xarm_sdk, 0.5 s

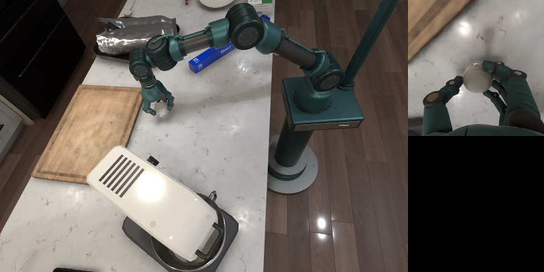R 133 -693 974, -1 1 -100, -72 69 1, 55, tips 0 -34 143, 35 20 144, 12 38 147, -12 39 146, -35 22 145. Camera 781 -426 1790, -51 -8 -85, 1 99 -10
arm.set_servo_cartesian([133.0, -693.3, 973.6, 179.4, 0.0, -133.9])
arm.set_gripper_position(370)
arm.move_thumb(0.0, -34.5, 143.5)
arm.move_index(34.5, 20.0, 144.3)
arm.move_middle(11.5, 38.1, 146.7)
arm.move_ring(-11.5, 39.1, 146.4)
arm.move_little(-34.5, 21.9, 145.1)

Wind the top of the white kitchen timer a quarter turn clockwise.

arm.set_servo_cartesian([133.0, -693.2, 990.3, 179.8, 0.0, -133.9])
arm.set_gripper_position(430)
arm.move_thumb(0.0, -40.0, 143.5)
arm.move_index(34.5, 26.9, 144.4)
arm.move_middle(11.5, 44.2, 146.7)
arm.move_ring(-11.5, 45.2, 146.4)
arm.move_little(-34.5, 29.0, 145.1)
